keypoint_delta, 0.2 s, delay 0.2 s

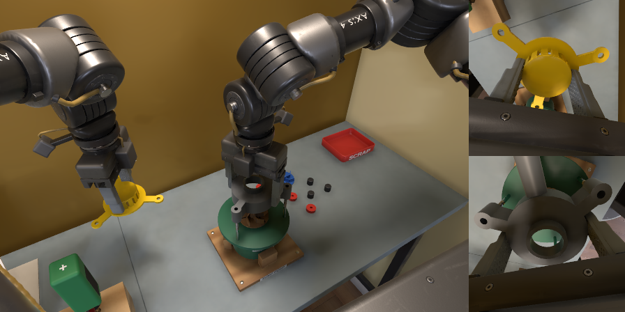R 20 440 413, 0 100 0, 85 0 -53, 87. L -229 413 387, 0 100 0, 3 0 100, 55. Camera 1432, -3 65 76, 100 4 0

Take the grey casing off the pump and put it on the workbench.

R533453508509500494492500505 L500500500500500490500500509
